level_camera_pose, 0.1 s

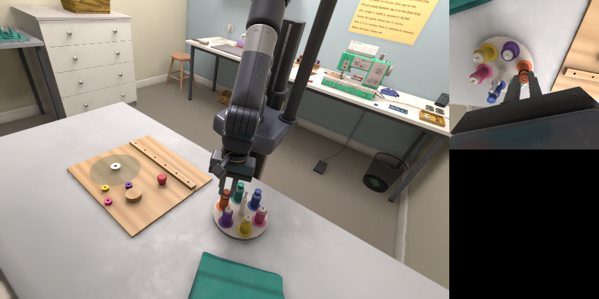R 72 469 453, 0 100 1, -98 0 19, 19. Base. Camera 546, 8 58 81, 99 -14 0
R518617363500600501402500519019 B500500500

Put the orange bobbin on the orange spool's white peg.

R518618363500600501401500516013
